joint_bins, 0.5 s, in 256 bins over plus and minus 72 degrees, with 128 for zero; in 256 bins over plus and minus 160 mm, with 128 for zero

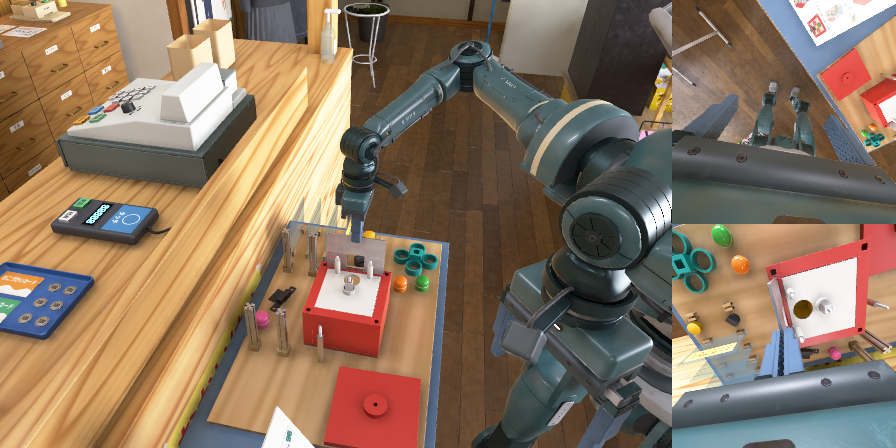R joints 45 100 -61 114 -87 70 53, 316 -466 202, 3 6 -100, 62 78 6, 3. L joints 112 30 -82 99 -68 105 -106, 406 94 448, 0 0 -100, 0 -100 0, 110. Torso joints 489. Base. Camera 717 275 876, -34 -72 -61, -91 42 1

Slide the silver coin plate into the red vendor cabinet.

126 122 130 127 122 133 133 0 128 128 128 128 128 128 128 255 128 128 128 128
